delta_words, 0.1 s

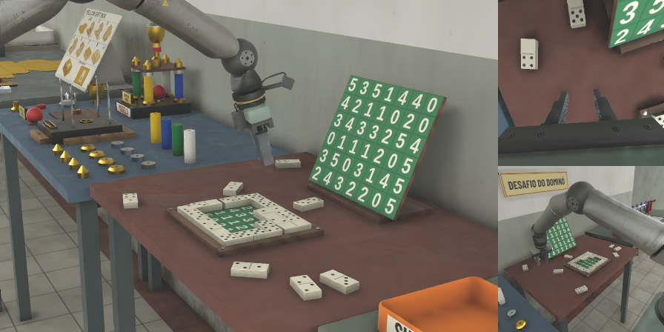R 35 420 1519, 25 97 6, 26 0 -97, 40. Base. Camera 475, 0 28 96, 100 0 0

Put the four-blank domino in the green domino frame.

R right 20 down 4 away 56 tipaway 1 cw 5 tipright 5
